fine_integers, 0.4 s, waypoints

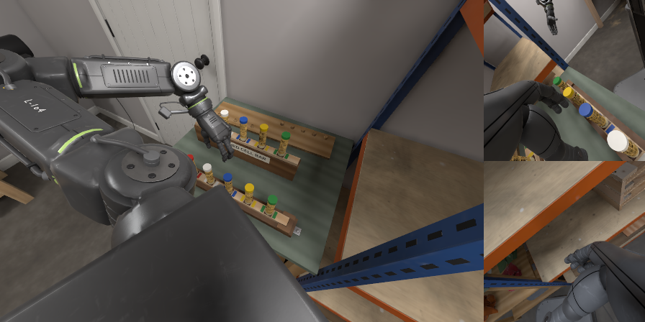R 263 -330 105, -14 87 -48, 76 -21 -61, 81, tips 13 -10 103, 18 89 104, 3 90 105, -11 90 102, -24 88 86. L 242 378 191, 1 -1 -100, -22 97 -1, 59, tips 13 -4 104, 20 -75 105, 5 -75 105, -8 -33 55, -19 -33 48. Base. Head 53 53. Camera 94 60 595, 36 49 -80, 80 -60 0
26256,-32955,10521,-18553,-9648,-3870,8060,1253,-1035,10329,1775,8900,10427,330,8964,10528,-1055,8992,10217,-2367,8785,8576,24187,37756,19121,-3535,31147,-165,5897,1275,-366,10446,2029,-7519,10514,538,-7527,10494,-824,-3336,5525,-1852,-3338,4828,0,0,0,9323,9200

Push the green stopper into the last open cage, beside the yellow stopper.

26246,-32930,10510,-18560,-9652,-3871,8060,1252,-1034,10329,1776,8898,10428,330,8961,10529,-1056,8989,10218,-2368,8783,8577,20990,49002,18772,-7470,30499,-119,5903,1282,-370,10449,2025,-7541,10513,534,-7534,10489,-828,-3325,5537,-1765,-3258,4961,-6,15,-1,9320,9200
